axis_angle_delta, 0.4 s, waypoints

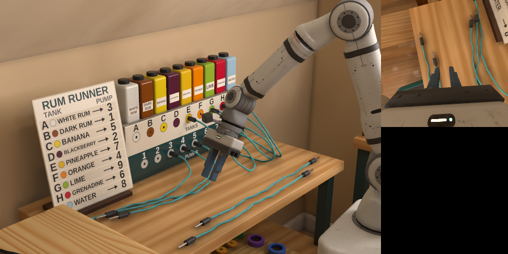R 488 210 120, 13 48 -87, 96 -27 0, 23. Base. Camera -349 1429 799, 56 -76 -34, -80 -59 -1

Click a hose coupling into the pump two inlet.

position: -2.5 5.2 -4.7; rotation: 0.05 0.05 1.00 9.6
base: 0.0 0.0 0.0
